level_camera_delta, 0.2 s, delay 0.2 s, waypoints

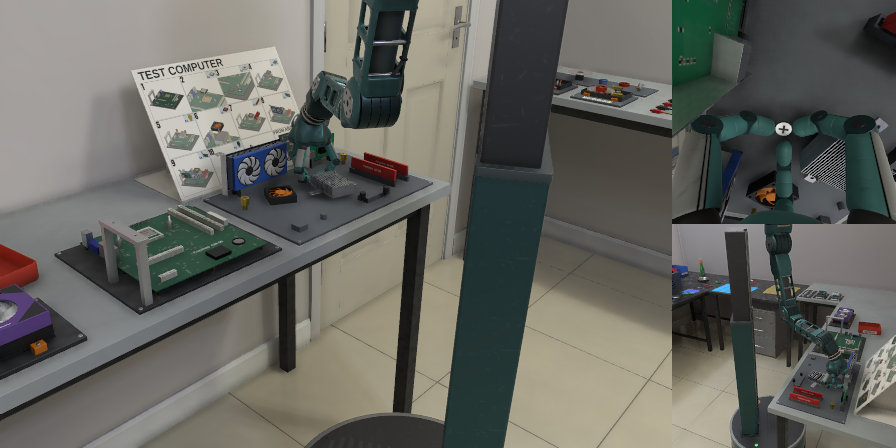R -49 575 1447, 0 100 0, 63 0 -78, 23, tips 0 -21 137, 17 10 136, -17 10 136. Base. Camera 579, 1 43 90, 100 -2 0

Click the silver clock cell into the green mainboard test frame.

R500506500499500500498t500503500i498499500m502499500 B500500500
